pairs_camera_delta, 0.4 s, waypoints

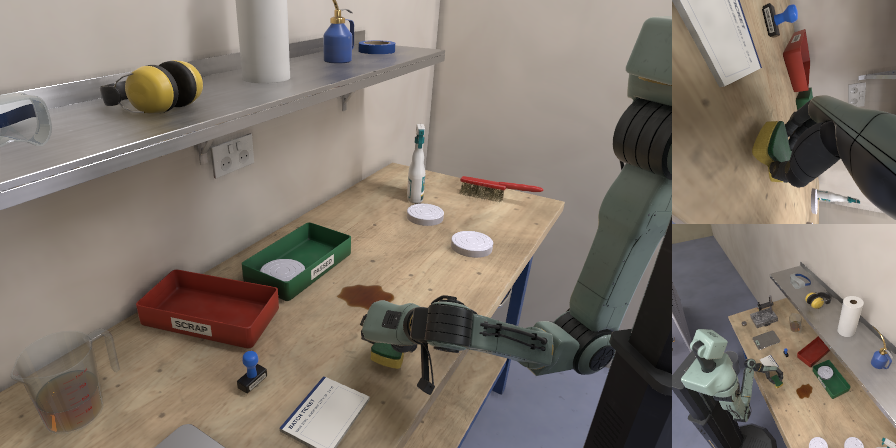R 116 246 1041, 22 42 88, -90 -25 35, 34, tips 19 28 148, 27 81 149, 5 81 149, -16 76 145. Camera 742, 0 -89 -46

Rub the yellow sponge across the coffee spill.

position x=-5 y=-47 z=+40 rotation rx=-0.2 ry=-11.8 rz=-5.8 grip=-18 thumb thumb_x=+1 thumb_y=+13 thumb_z=-1 index index_x=-1 index_y=-9 index_z=-1 middle middle_x=+0 middle_y=-6 middle_z=+0 ring ring_x=+0 ring_y=-2 ring_z=+0
